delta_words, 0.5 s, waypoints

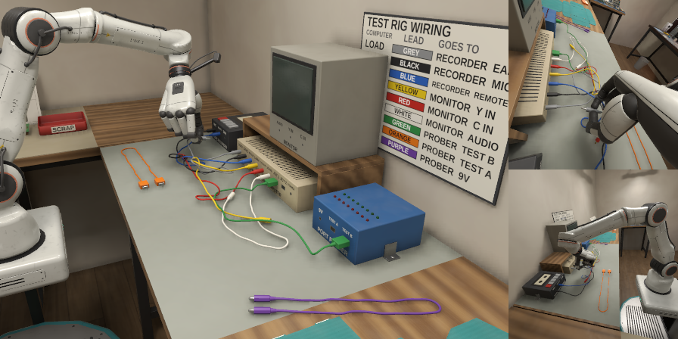R -162 440 1210, 23 97 6, -9 9 -99, 0, tips 23 53 154, 26 78 156, 9 64 89, -14 61 79, -31 60 72. Base. Camera 519, 0 40 92, 100 0 0

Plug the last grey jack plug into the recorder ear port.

R left 5 down 23 away 89 tipaway 4 ccw 16 tipright 9t505523487i505479486m500500500r499500499l501500500 B500500500
